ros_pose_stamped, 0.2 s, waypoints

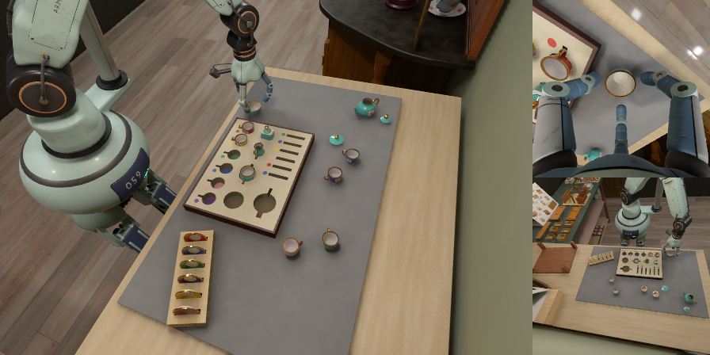R 298 323 64, 0 0 -100, -5 100 0, 64, tips 0 -40 146, 35 20 146, -35 20 147. Base. Camera 660 -344 682, -28 53 -80, 93 36 -8
pose: {position: {x: 0.2983, y: 0.3231, z: 0.0639}, orientation: {x: 0.026, y: -1.000, z: 0.001, w: 0.000}}
gripper: {position: 0.0637}
thumb: {thumb_x: 0.0000, thumb_y: -0.0396, thumb_z: 0.1465}
index: {index_x: 0.0347, index_y: 0.0197, index_z: 0.1463}
middle: {middle_x: -0.0345, middle_y: 0.0201, middle_z: 0.1468}
base: {forward: 0.0000, left: 0.0000, turn_left: 0.000}

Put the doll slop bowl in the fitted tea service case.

pose: {position: {x: 0.2991, y: 0.3234, z: 0.0542}, orientation: {x: 0.026, y: -1.000, z: 0.003, w: 0.004}}
thumb: {thumb_x: 0.0000, thumb_y: -0.0397, thumb_z: 0.1465}
index: {index_x: 0.0351, index_y: 0.0195, index_z: 0.1463}
middle: {middle_x: -0.0346, middle_y: 0.0203, middle_z: 0.1468}
